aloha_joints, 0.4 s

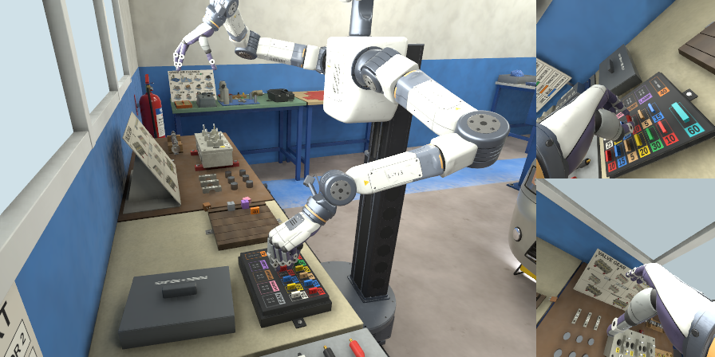R joints 100 24 -69 92 -115 99 -118, 595 -63 1261, 0 0 -100, 100 0 0, 96, tips 15 -12 123, 21 106 124, 4 106 125, -13 107 122, -28 104 102. L joints -37 66 18 104 52 -36 21, 427 521 866, 5 1 -100, -99 -11 -5, 5, tips 15 -33 124, 15 -61 125, 7 -45 62, -10 -42 56, -22 -42 51. Torso joints 763. Base. Camera 579 1133 1352, -17 -90 -39, -98 19 0
[-0.652, 1.159, 0.310, 1.820, 0.902, -0.634, 0.371, 0.06, 0.015, -0.033, 0.124, 0.015, -0.061, 0.125, 0.007, -0.045, 0.062, -0.010, -0.042, 0.056, -0.022, -0.042, 0.051, 1.737, 0.427, -1.210, 1.614, -2.003, 1.723, -2.068, 1.00, 0.015, -0.012, 0.123, 0.021, 0.106, 0.124, 0.004, 0.106, 0.125, -0.013, 0.107, 0.122, -0.028, 0.104, 0.102, 0.763, 0.000, 0.000, 0.000]

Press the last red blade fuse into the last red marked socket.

[-0.637, 1.155, 0.289, 1.813, 0.887, -0.630, 0.376, 0.00, 0.017, -0.048, 0.119, 0.018, -0.046, 0.120, 0.007, -0.044, 0.063, -0.010, -0.042, 0.056, -0.021, -0.041, 0.051, 1.737, 0.426, -1.211, 1.613, -2.003, 1.723, -2.068, 1.00, 0.015, -0.012, 0.123, 0.021, 0.106, 0.124, 0.004, 0.106, 0.125, -0.013, 0.107, 0.122, -0.028, 0.104, 0.102, 0.763, 0.000, 0.000, 0.000]
